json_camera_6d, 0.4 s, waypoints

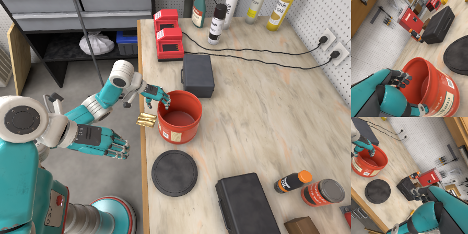R -138 61 389, -5 53 85, 99 -8 10, 63, tips 10 -8 81, 14 69 82, 3 70 83, -8 70 80, -19 69 68. L -57 -35 649, 11 54 84, -99 -1 14, 45, tips 10 -3 82, 14 -59 83, 2 -58 83, -8 -57 80, -19 -59 72. Camera 714, 4 -52 -85
{"right": {"position": [-0.138, 0.061, 0.389], "rotation": [-0.121, -0.847, 0.518, 0.992, -0.078, 0.104], "gripper": 0.063, "thumb": [0.010, -0.008, 0.081], "index": [0.014, 0.069, 0.082], "middle": [0.003, 0.070, 0.083], "ring": [-0.008, 0.070, 0.080], "little": [-0.019, 0.069, 0.068]}, "left": {"position": [-0.057, -0.035, 0.649], "rotation": [-0.079, 0.844, -0.531, -0.990, -0.006, 0.138], "gripper": 0.045, "thumb": [0.010, -0.003, 0.082], "index": [0.014, -0.059, 0.083], "middle": [0.002, -0.058, 0.083], "ring": [-0.008, -0.057, 0.080], "little": [-0.019, -0.059, 0.072]}}

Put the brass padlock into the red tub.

{"right": {"position": [-0.138, 0.062, 0.389], "rotation": [-0.120, -0.847, 0.517, 0.992, -0.078, 0.103], "gripper": 0.063, "thumb": [0.010, -0.008, 0.081], "index": [0.014, 0.069, 0.082], "middle": [0.003, 0.070, 0.083], "ring": [-0.008, 0.070, 0.080], "little": [-0.019, 0.069, 0.068]}, "left": {"position": [-0.057, -0.035, 0.649], "rotation": [-0.079, 0.844, -0.531, -0.990, -0.007, 0.138], "gripper": 0.063, "thumb": [0.010, 0.008, 0.081], "index": [0.015, -0.069, 0.082], "middle": [0.004, -0.069, 0.083], "ring": [-0.006, -0.026, 0.046], "little": [-0.014, -0.026, 0.042]}}
